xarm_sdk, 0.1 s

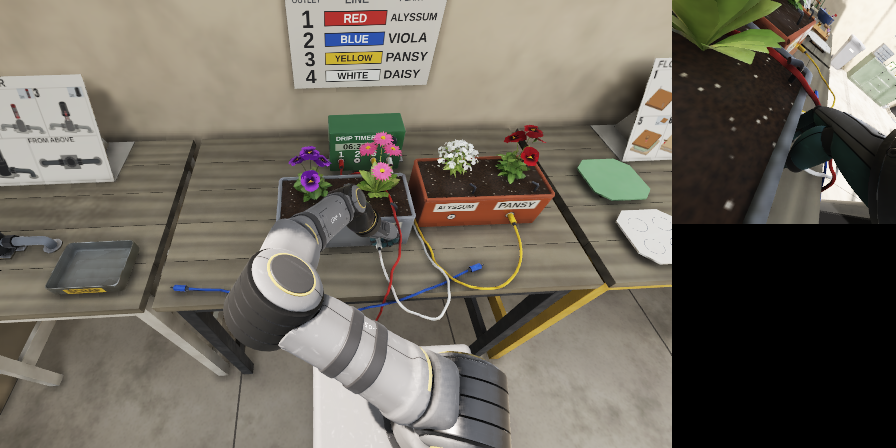R 448 26 890, 17 9 -98, -11 -99 -10, 9, tips 11 29 105, 20 49 106, 7 51 105. Base. Head -3 53. Camera 13 156 1558, 60 -3 -80, -5 -100 0
arm.set_servo_cartesian([448.0, 25.5, 889.8, -174.0, -8.9, -7.0])
arm.set_gripper_position(92)
arm.move_thumb(10.6, 28.9, 104.5)
arm.move_index(19.6, 49.1, 105.5)
arm.move_middle(7.1, 51.2, 105.3)
base.move(0.0, 0.0, 0.0)
head.move(-2.8, 53.4)

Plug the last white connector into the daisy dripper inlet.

arm.set_servo_cartesian([448.2, 26.5, 888.5, -173.8, -8.9, -7.1])
arm.set_gripper_position(0)
arm.move_thumb(15.7, 53.8, 93.6)
arm.move_index(17.4, 36.4, 100.5)
arm.move_middle(5.0, 38.4, 99.5)
